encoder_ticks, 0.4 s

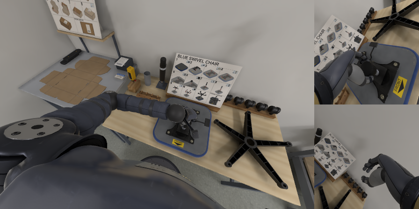R joints 65 86 -36 110 94 -61 6, 510 -385 533, 32 11 -94, 88 32 34, 17, tips 15 31 124, 23 62 125, 6 63 125, -10 40 66, -21 39 60. L joints 48 23 -80 119 23 -78 53, 398 -46 175, 0 0 -100, -80 59 0, 45, tips 14 -16 124, 24 -76 125, 6 -77 125, -10 -43 56, -22 -41 51. Torso joints 729. Base. Head 21 57. Camera 116 25 728, 51 20 -84, 36 -93 0
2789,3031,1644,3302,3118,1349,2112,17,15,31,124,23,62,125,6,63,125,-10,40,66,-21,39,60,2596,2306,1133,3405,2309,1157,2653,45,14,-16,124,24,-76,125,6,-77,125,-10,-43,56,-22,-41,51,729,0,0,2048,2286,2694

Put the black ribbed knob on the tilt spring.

2789,3032,1644,3303,3119,1350,2112,17,15,31,124,23,62,125,6,63,125,-10,40,66,-21,39,60,2636,2344,1101,3377,2408,1296,2502,30,15,-29,122,24,-69,124,6,-70,123,-10,-43,56,-21,-41,52,729,0,0,2048,2284,2693
